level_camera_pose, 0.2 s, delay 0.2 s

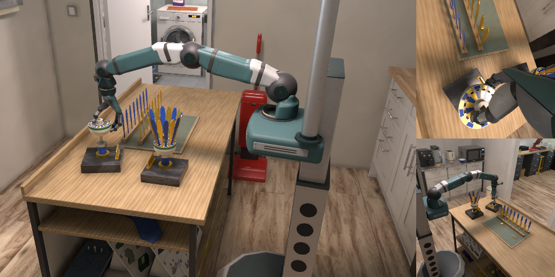R -414 696 1507, -53 82 -22, 77 58 28, 63, tips 15 9 125, 24 87 125, 6 88 126. Base. Camera 882, 1 45 90, 100 -3 0
R397674627447582478577558528063t500500500i500500500m500500500 B500500500

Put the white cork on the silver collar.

R397682627448582476576558531048t500520499i499490500m500487498
